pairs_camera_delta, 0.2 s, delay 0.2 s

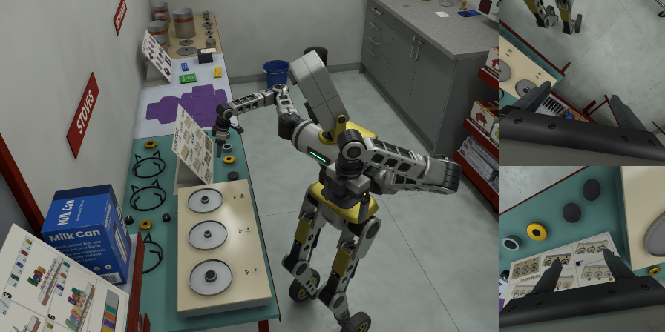R -140 -77 1928, -15 78 61, -3 61 -79, 78. L 262 112 1131, 6 79 61, 61 45 -65, 110. Base. Camera 1285, -6 -79 -61

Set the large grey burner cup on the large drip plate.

R: position x=+0 y=+0 z=+0 | L: position x=+0 y=+0 z=+0 rotation rx=-0.1 ry=-0.1 rz=+0.1 | base forward=+3 left=-1 turn_left=-9.6
